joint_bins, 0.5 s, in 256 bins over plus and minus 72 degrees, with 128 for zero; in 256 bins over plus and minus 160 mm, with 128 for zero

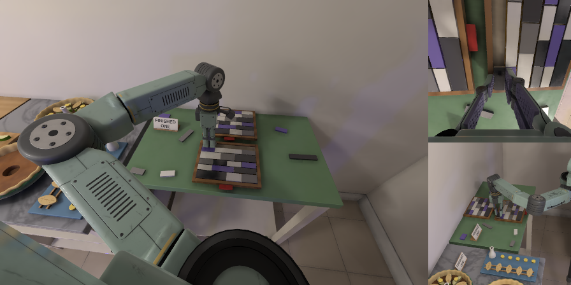R joints -82 103 87 108 73 92 48, 628 205 841, -9 -2 -100, -96 -26 9, 21. Torso joints 586. Base. Head 22 48. Camera 229 29 1314, 62 25 -74, 37 -93 0

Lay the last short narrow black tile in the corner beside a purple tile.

128 127 129 128 129 128 129 33 128 128 128 128 128 128
